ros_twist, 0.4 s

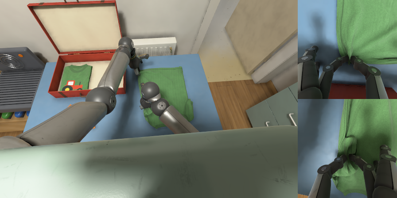R 417 -26 23, 14 3 -99, 38 -93 2, 1, tips 0 -9 146, 23 86 142, 0 9 148, -23 78 145. L 669 16 19, 2 -21 -98, -100 0 -2, 1, tips 0 16 145, 23 -79 144, 0 -3 147, -23 -80 144. Base. Head -5 64. Camera 114 -6 734, 44 -4 -90, -8 -100 0

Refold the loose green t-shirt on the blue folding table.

right_twist: {linear: {x: 0.001, y: -0.006, z: 0.013}, angular: {x: 0.00, y: 0.02, z: 0.00}}
right_gripper: {position: 0.000}
right_thumb: {thumb_x: 0.000, thumb_y: 0.000, thumb_z: 0.000}
right_index: {index_x: 0.000, index_y: 0.000, index_z: 0.000}
right_middle: {middle_x: 0.000, middle_y: 0.000, middle_z: 0.000}
right_ring: {ring_x: 0.000, ring_y: 0.000, ring_z: 0.000}
left_twist: {linear: {x: 0.001, y: -0.008, z: 0.018}, angular: {x: 0.02, y: -0.02, z: 0.00}}
left_gripper: {position: 0.000}
left_thumb: {thumb_x: 0.000, thumb_y: 0.000, thumb_z: 0.000}
left_index: {index_x: 0.000, index_y: 0.003, index_z: 0.002}
left_middle: {middle_x: 0.000, middle_y: 0.000, middle_z: 0.000}
left_ring: {ring_x: 0.000, ring_y: 0.006, ring_z: 0.002}
cmd_vel: {linear: {x: 0.000, y: 0.000}, angular: {z: 0.000}}
head: {pan: 0.00, tilt: 0.00}
